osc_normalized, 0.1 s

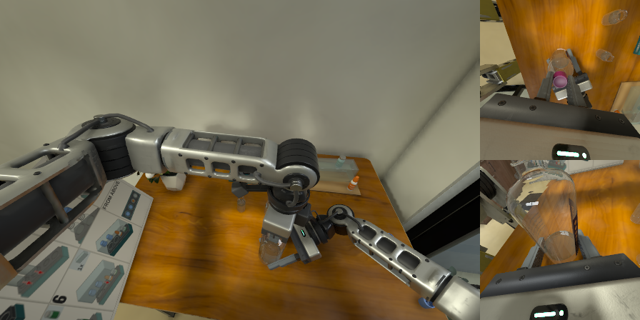R 319 -60 25, -28 86 -42, 95 32 0, 59. L 319 -65 156, 0 0 -100, 93 -36 0, 27. Base. Camera 121 5 568, 71 4 -70, 6 -100 0

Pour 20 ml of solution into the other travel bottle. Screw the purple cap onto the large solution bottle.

[0.000, 0.000, 0.000, 0.000, 0.000, 0.000, 0.11, 0.000, -0.001, -0.014, 0.000, 0.000, 0.000, 1.00, 0.000, 0.000, 0.000]
